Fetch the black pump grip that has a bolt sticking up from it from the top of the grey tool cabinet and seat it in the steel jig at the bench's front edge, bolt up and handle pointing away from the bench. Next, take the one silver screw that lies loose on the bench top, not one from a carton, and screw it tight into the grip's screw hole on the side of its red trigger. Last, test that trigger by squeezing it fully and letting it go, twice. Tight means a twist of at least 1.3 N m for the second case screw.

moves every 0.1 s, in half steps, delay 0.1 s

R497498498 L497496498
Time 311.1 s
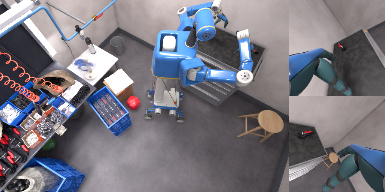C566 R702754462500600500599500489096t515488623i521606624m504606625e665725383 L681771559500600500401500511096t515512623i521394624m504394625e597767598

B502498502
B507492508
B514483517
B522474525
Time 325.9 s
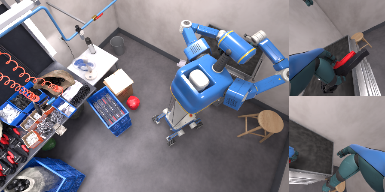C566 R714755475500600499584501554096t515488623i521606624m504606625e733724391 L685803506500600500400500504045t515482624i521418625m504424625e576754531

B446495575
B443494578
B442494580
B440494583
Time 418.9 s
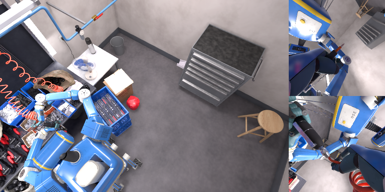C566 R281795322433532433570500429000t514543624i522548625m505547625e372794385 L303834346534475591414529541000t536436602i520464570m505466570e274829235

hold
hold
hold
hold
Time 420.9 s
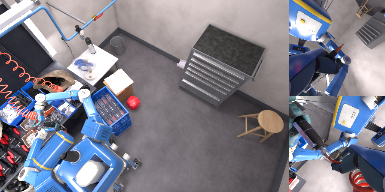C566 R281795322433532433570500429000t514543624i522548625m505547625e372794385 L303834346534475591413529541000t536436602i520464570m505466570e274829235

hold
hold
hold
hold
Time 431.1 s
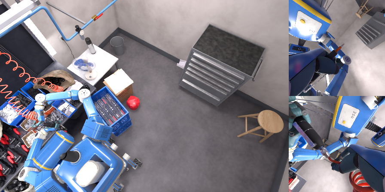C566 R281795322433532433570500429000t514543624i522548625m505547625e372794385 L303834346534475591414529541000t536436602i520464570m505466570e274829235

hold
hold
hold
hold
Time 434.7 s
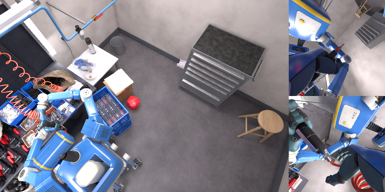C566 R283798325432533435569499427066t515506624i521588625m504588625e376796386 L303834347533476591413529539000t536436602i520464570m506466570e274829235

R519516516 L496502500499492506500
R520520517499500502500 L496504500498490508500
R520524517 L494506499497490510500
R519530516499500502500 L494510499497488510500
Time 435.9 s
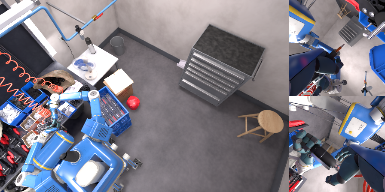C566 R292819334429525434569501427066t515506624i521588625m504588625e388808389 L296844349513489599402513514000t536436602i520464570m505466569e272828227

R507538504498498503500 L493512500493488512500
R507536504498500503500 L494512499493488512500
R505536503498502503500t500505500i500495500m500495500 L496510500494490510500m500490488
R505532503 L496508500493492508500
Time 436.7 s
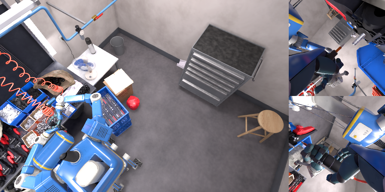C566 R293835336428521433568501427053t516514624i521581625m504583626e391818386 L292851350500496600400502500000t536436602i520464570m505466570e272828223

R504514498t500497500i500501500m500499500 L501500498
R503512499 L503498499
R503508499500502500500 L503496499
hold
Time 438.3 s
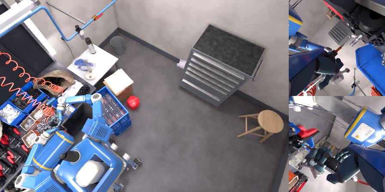C566 R293839337427522435567500425055t515512624i521582625m504582626e392819386 L292852350500496600400502500000t536436602i520464570m505466570e272828224

hold
hold
hold
hold
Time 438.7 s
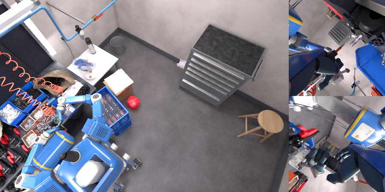C566 R293838337427522435567500425055t515512624i521582625m504582626e391819386 L292852350500496600400502500000t536436602i520464570m505466570e272828224

Lm500490488
hold
hold
hold
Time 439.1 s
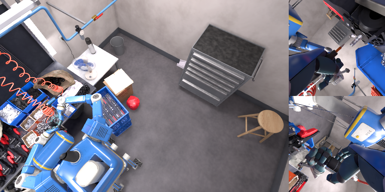C566 R293838337427522435567500425055t515512624i521582625m504582626e391819386 L292852350500496600400502500000t536436602i520464570m505466570e272828224

Lm501490487
hold
hold
hold
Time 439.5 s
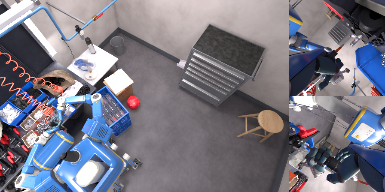C566 R293838337427522435567500425055t515512624i521582625m504582626e391819386 L292852350500496600400502500000t536436602i520464570m506466570e272828224

hold
hold
hold
hold
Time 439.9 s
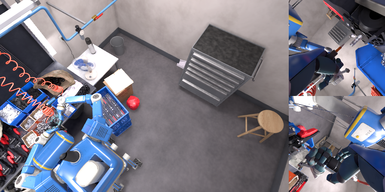C566 R293838337427522435567500425055t515512624i521582625m504582626e391819386 L292852350500496600400502500000t536436602i520464570m506466570e272828224

hold
Lm500490488
hold
hold
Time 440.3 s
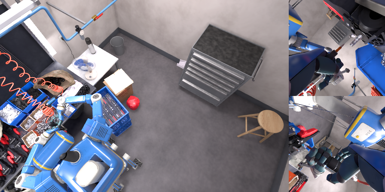C566 R293838337427522435567500425055t515512624i521582625m504582626e391819386 L292852350500496600400502500000t536436602i520464570m506466570e272828224

hold
hold
hold
hold
hold
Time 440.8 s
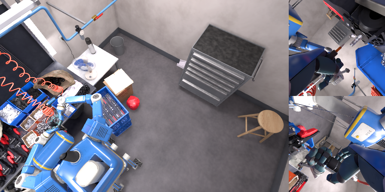C566 R293838337427522435567500425055t515512624i521582625m504582626e391819386 L292852350500496600400502500000t536436602i520464570m506466570e272828224

hold
hold
hold
Li500492486m499490488
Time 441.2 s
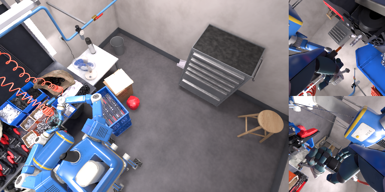C566 R293838337427522435567500425055t515512624i521582625m504582626e391819386 L292852350500496600400502500000t536436602i520464570m506466570e272828224

hold
hold
hold
hold
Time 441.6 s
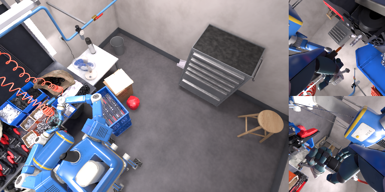C566 R293838337427522435567500425055t515512624i521582625m504582626e391819386 L292852350500496600400502500000t536436602i519464570m505466570e272828224

hold
Lm501490488
hold
hold
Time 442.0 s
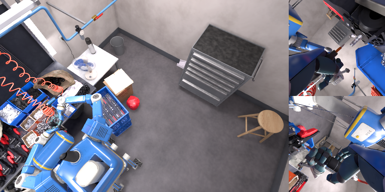C566 R293838337427522435567500425055t515512624i521582625m504582626e391819386 L292852350500496600400502500000t536436602i519464570m505466570e272828224

Li501492486
hold
hold
hold
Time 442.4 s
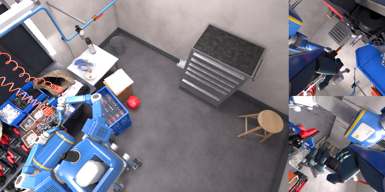C566 R293838337427522435567500425055t515512624i521582625m504582626e391819386 L292852350500496600400502500000t536436602i520464570m506466570e272828224

hold
hold
hold
hold
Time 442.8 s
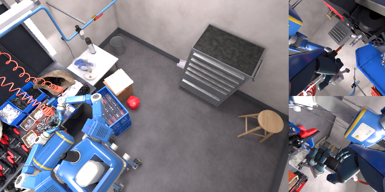C566 R293838337427522435567500425055t515512624i521582625m504582626e391819386 L292852350500496600400502500000t536436602i520464570m506466570e272828224

hold
hold
hold
hold
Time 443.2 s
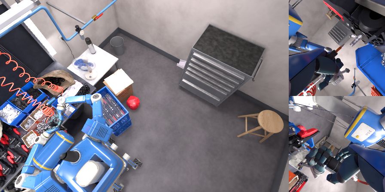C566 R293838337427522435567500425055t515512624i521582625m504582626e391819386 L292852350500496600400502500000t536436602i520464570m506466570e272828224

hold
hold
hold
hold
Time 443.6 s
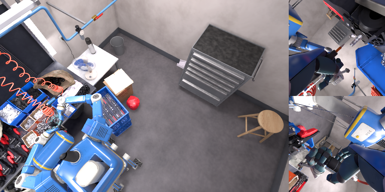C566 R293838337427522435567500425055t515512624i521582625m504582626e391819386 L292852350500496600400502500000t536436602i520464570m506466570e272828224

hold
Lm500490487
hold
hold
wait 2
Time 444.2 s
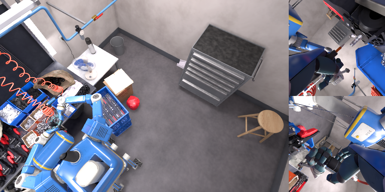C566 R293838337427522435567500425055t515512624i521582625m504582626e391819386 L292852350500496600400502500000t536436602i520464570m506466570e272828224

hold
hold
hold
hold
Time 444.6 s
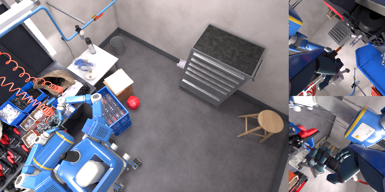C566 R293838337427522435567500425055t515512624i521582625m504582626e391819386 L292852350500496600400502500000t536436602i520464570m506466570e272828224

hold
hold
hold
hold
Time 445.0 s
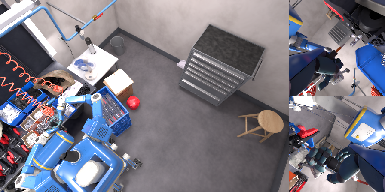C566 R293838337427522435567500425055t515512624i521582625m504582626e391819386 L292852350500496600400502500000t536436602i520464570m506466570e272828224

hold
hold
hold
hold
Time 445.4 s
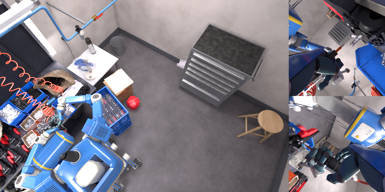C566 R293838337427522435567500425055t515512624i521582625m504582626e391819386 L292852350500496600400502500000t536436602i520464570m506466570e272828224

hold
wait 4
R504500498t500505500i500495500m500495500 L502500497496500502500
R504506498 L502504497494500503500
R502508497t500505500i500495500m500495500 L502506497492500502500
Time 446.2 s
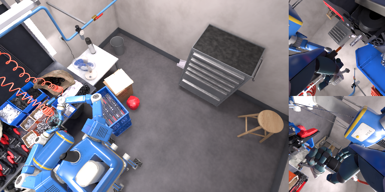C566 R293839337427522435567500425051t515513625i521580625m504580626e392820386 L292852350500497600400501500000t536436602i520464570m506466570e272828224

R502506497t500503500i500498500m500499500 L504506498
R502506497t500508499i500495499m500498499 L504506498495500501500
R504506498t500512498i500492499m500497499 L504506498494500503500
R504502498t499500500i500499500m500499500 L502502497
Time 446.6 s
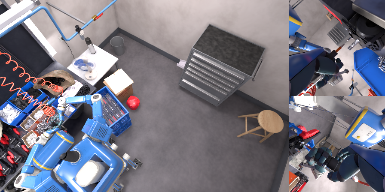C566 R293841336427522435567500425043t516518624i521576625m504577625e392821385 L292855350500500600400501500000t536436602i520464570m506466570e272827224

Rt500498500
hold
R502496497t500499500
Lm500490488
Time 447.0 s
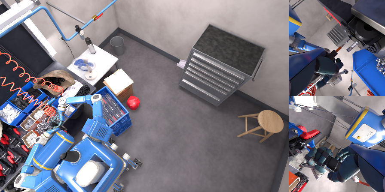C566 R293842336427522435567500425045t515517624i521577625m504576625e392821385 L292856350500501600400500500000t536436602i520464570m506466570e272827224

Rt500505500i500500501m500495500
hold
Rt499500500m500498500
Rt500504499i500496499m500499499
Rt500509499i500493499m500497499
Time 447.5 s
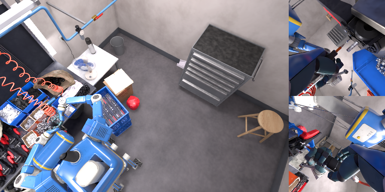C566 R293842336427522435567500425043t515518624i521576626m504575625e392821385 L292856350500501600400500500000t536436602i520464570m505466570e272827224

Rt501514498i500491498m500496499
Rm500496499
Rt501514498i500491499m500494499
hold
hold
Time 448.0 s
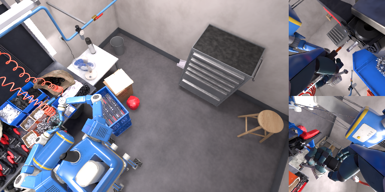C566 R293842336427522435566500425040t515519624i521575626m504574625e392821385 L292856350500502600400500500000t536436602i520464570m505466570e272827224

Ri499491498
hold
hold
hold
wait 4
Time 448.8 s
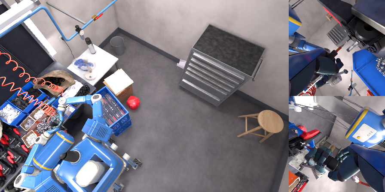C566 R293842336427522435566500425040t515519624i521574625m504573625e392821385 L292856350500502600400500500000t536436602i520464570m505466570e272827224

hold
hold
hold
hold
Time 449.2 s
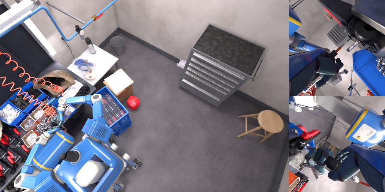C566 R293842336427522435566500425040t515519624i521574625m504573625e392821385 L292856350500502600400500500000t536436602i520464570m505466570e272827224

hold
hold
hold
hold
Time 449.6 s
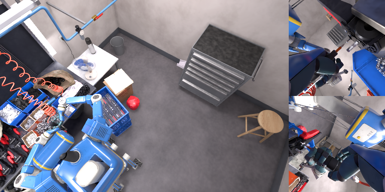C566 R293842336427522435566500425040t515519624i521574625m504573625e392821385 L292856350500502600400500500000t536436602i520464570m505466570e272827224

hold
hold
hold
hold
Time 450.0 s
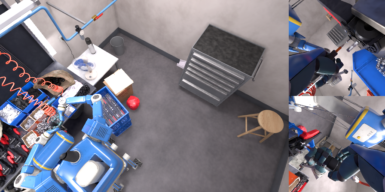C566 R293842336427522435566500425040t515519624i521574625m504573625e392821385 L292856350500502600400500500000t536436602i520464570m505466570e272827224

hold
hold
hold
hold
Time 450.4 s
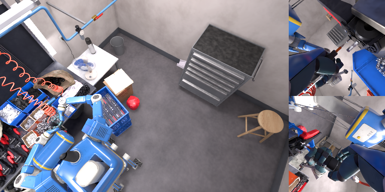C566 R293842336427522435566500425040t515519624i521574625m504573625e392821385 L292856350500502600400500500000t536436602i520464570m505466570e272827224

hold
Rt500514497i500492498
hold
hold
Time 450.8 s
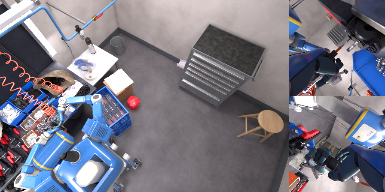C566 R293842336427522435566500425040t515519624i521575625m504573625e392821385 L292856350500502600400500500000t536436602i520464570m505466570e272827224

hold
hold
hold
hold
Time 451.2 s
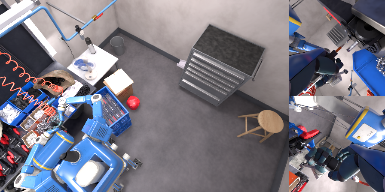C566 R293842336427522435566500425039t515520624i521575625m504574626e392821385 L292856350500502600400500500000t536436602i520464570m505466570e272827224

hold
hold
R502500497 L502498497
R501504498 L501502498
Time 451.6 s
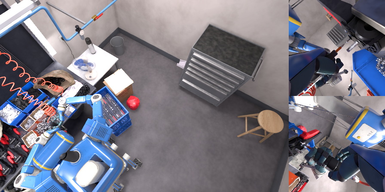C566 R293842336427522435566500425039t515520624i521575625m504574626e392821385 L292856350500502600400500500000t536436602i520464570m505466570e272827224

R501504498 L501502498
R504502498 L502500497i501491487
R504502498 L502500497
R504502498 L502500497
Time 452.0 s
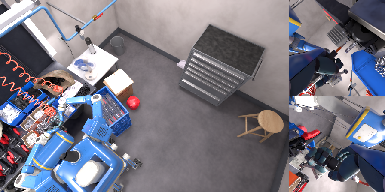C566 R293843336427522435566500425039t515520624i521575625m504574626e391821385 L292857350500502600400500500000t536436602i520464570m505466570e272828224

hold
hold
hold
hold
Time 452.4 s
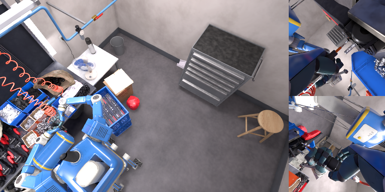C566 R293843336427521435566500425039t515520624i521575625m504574626e391822385 L292857350500502600400500500000t536436602i520464570m505466570e272828224

hold
hold
hold
hold
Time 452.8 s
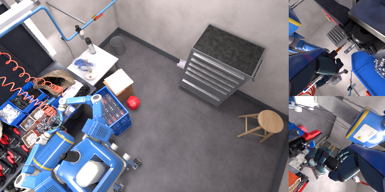C566 R293843336427521435566500425039t515520624i521575625m504573626e391822385 L292857350500502600400500500000t536436602i520464570m505466570e272827224

hold
hold
hold
hold
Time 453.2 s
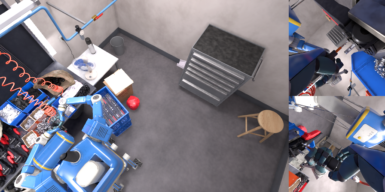C566 R293843336427521435566500425039t515520624i521575625m504573626e391822385 L292857350500502600400500500000t536436602i520464570m505466570e272827224

hold
Ri500492500m501494498
hold
hold
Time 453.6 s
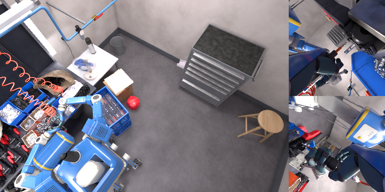C566 R293843336427521435566500425039t515520624i521575625m504573625e391822385 L292857350500502600400500500000t536436602i520464570m505466570e272827224

hold
hold
hold
hold
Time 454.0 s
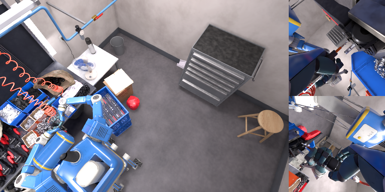C566 R293843336427521435566500425039t515520624i521574626m504573625e391822385 L292857350500502600400500500000t536436602i520464570m505466570e272827224

hold
hold
hold
hold
